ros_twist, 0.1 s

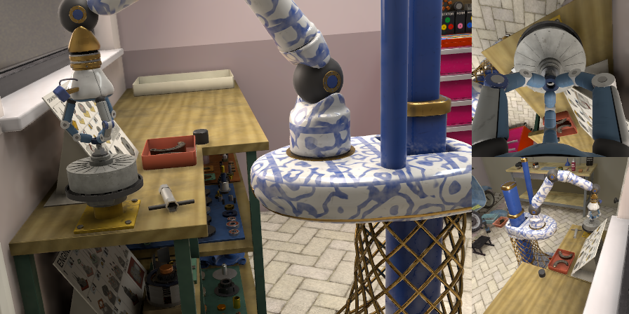R 543 118 968, 0 -1 -100, 59 -81 1, 19, tips 0 -17 132, 15 8 132, -16 9 132. Camera 325 1209 1225, -5 -96 -28, -99 8 -7

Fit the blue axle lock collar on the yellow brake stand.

twist: {linear: {x: 0.001, y: -0.005, z: -0.021}, angular: {x: 0.00, y: 0.00, z: 0.00}}
gripper: {position: 0.004}
thumb: {thumb_x: 0.000, thumb_y: 0.000, thumb_z: 0.000}
index: {index_x: 0.000, index_y: 0.000, index_z: 0.000}
middle: {middle_x: 0.000, middle_y: 0.000, middle_z: 0.000}
